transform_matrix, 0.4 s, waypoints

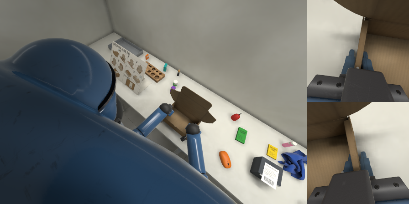R 465 -12 22, 41 -8 -91, -4 -100 7, 16. L 473 228 26, 45 9 -89, -2 -99 -11, 18. Base. Camera 74 43 891, 37 33 -87, 66 -75 0
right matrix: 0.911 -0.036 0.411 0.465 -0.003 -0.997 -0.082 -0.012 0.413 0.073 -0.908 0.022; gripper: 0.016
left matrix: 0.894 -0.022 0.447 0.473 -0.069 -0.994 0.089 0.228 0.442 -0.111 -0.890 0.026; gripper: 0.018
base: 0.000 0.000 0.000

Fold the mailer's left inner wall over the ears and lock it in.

right matrix: 0.897 -0.045 0.440 0.465 0.014 -0.992 -0.129 -0.015 0.442 0.121 -0.889 0.012; gripper: 0.007
left matrix: 0.892 -0.021 0.452 0.471 -0.075 -0.992 0.102 0.227 0.446 -0.125 -0.886 0.008; gripper: 0.016
base: 0.000 0.000 -0.001
